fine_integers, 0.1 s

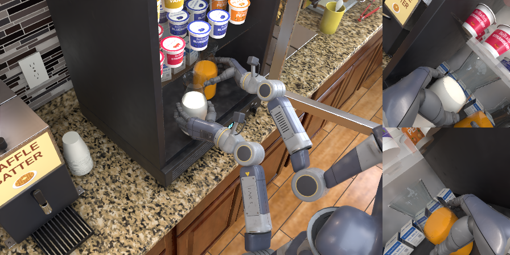R 697 -143 230, 77 54 -33, 57 -82 0, 96, tips 15 -13 123, 21 106 124, 4 106 125, -12 107 122, -27 101 104. L 610 24 252, 79 -60 -14, -61 -79 0, 77, tips 15 -4 124, 21 -96 126, 3 -96 125, -13 -96 122, -28 -94 108. Camera 118 587 1051, 43 -48 -77, -73 -69 2
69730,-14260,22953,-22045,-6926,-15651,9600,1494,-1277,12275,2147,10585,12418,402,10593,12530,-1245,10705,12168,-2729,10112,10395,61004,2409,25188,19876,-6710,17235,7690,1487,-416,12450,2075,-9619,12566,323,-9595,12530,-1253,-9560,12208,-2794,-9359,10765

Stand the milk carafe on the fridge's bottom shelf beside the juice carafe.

66398,-15670,23463,-22038,-6943,-15651,9600,1482,-1278,12273,2140,10608,12430,408,10615,12527,-1231,10704,12162,-2779,10387,10211,64686,2461,25196,19999,-6551,17322,6241,1932,-4518,11754,2135,-7707,12681,375,-8283,12444,-1153,-8955,12209,-2775,-9330,10774
